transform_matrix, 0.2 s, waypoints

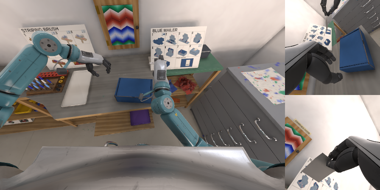R 502 -70 270, 91 -3 -40, 40 -3 91, 0, tips 15 41 123, 21 52 125, 4 53 125. L 487 213 221, 13 -2 -99, -44 90 -8, 40, tips 15 -19 124, 21 -74 125, 4 -74 126. Base. Head 0 57. Camera 116 0 581, 54 0 -84, 0 -100 0
right matrix: 0.044 0.402 0.914 0.502 0.999 -0.033 -0.033 -0.070 0.017 0.915 -0.403 0.270; gripper: 0.000; thumb: 0.015 0.041 0.123; index: 0.021 0.052 0.125; middle: 0.004 0.053 0.125
left matrix: -0.889 -0.438 0.129 0.487 -0.444 0.896 -0.021 0.213 -0.107 -0.076 -0.991 0.221; gripper: 0.040; thumb: 0.015 -0.019 0.124; index: 0.021 -0.074 0.125; middle: 0.004 -0.074 0.126
base: 0.000 0.000 0.000
head: 0.002 0.999

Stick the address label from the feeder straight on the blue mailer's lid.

right matrix: 0.070 0.417 0.906 0.494 0.997 -0.052 -0.054 -0.020 0.024 0.907 -0.419 0.243; thumb: 0.015 0.049 0.120; index: 0.021 0.045 0.122; middle: 0.004 0.050 0.123
left matrix: -0.978 -0.184 0.098 0.517 -0.187 0.982 -0.017 0.172 -0.093 -0.035 -0.995 0.189
head: 0.003 0.998
